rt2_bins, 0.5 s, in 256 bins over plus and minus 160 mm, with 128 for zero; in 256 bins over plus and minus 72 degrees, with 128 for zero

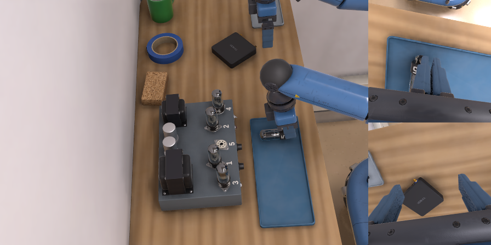R 507 -289 117, 0 0 -100, 0 100 0, 94. L 479 21 49, -17 -1 -99, 1 100 -1, 7. Camera 635 886 1217, 8 -62 -78, -99 2 -11

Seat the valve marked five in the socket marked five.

0 128 128 128 128 128 128 0 128 118 133 128 128 128 232
